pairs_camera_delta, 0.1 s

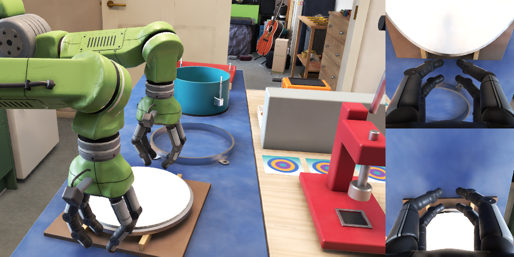R -142 172 632, -5 92 40, -97 -14 20, 24, tips 18 -20 147, 18 20 147, -18 19 147, -18 -19 146. L -76 66 882, -4 92 40, -97 -13 20, 23, tips 19 20 147, 18 -19 147, -18 -19 146, -18 20 147. Base. Camera 459, 4 -92 -40

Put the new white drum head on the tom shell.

R: position x=+0 y=+10 z=+5 rotation rx=+0.0 ry=+0.1 rz=-0.2 grip=+1 thumb thumb_x=+0 thumb_y=+0 thumb_z=+0 index index_x=+0 index_y=+0 index_z=+0 middle middle_x=+0 middle_y=+0 middle_z=+0 ring ring_x=+0 ring_y=+0 ring_z=+0 | L: position x=+0 y=+10 z=+5 rotation rx=+0.0 ry=+0.0 rz=-0.1 grip=+1 thumb thumb_x=+0 thumb_y=+0 thumb_z=+0 index index_x=+0 index_y=+0 index_z=+0 middle middle_x=+0 middle_y=+0 middle_z=+0 ring ring_x=+0 ring_y=+0 ring_z=+0 | base forward=+0 left=+0 turn_left=+0.0
